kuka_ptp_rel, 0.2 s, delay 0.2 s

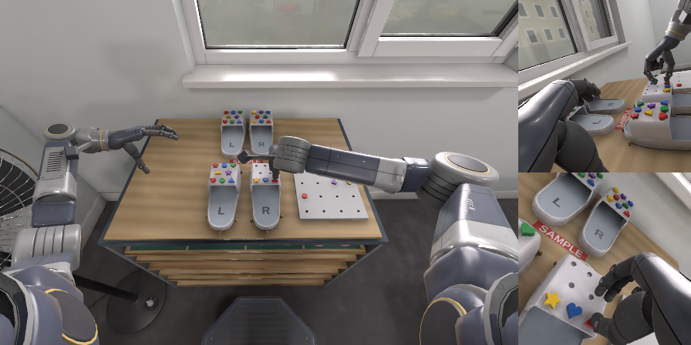R joints 27 74 -94 99 37 -77 77, 515 -49 102, 2 1 -100, 100 0 2, 21, tips 14 30 123, 23 65 125, 6 66 126, -10 40 66, -21 39 60. L joints 48 58 -38 42 105 -99 -66, 540 298 158, -8 -65 -76, -52 68 -53, 96, tips 15 23 117, 21 -116 118, 4 -117 119, -12 -117 115, -28 -114 95. Torso joints 542. Base. Head 0 52. Camera 103 1 623, 62 0 -79, 0 -100 0

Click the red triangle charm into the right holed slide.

R: PTP_REL {A1 0.07, A2 0.20, A3 0.24, A4 0.21, A5 0.25, A6 -0.23, A7 -0.12}
R: GRIP(22.2)
R: SET_thumb({thumb_x 1.2, thumb_y -0.7, thumb_z 1.1})
L: GRIP(95.6)
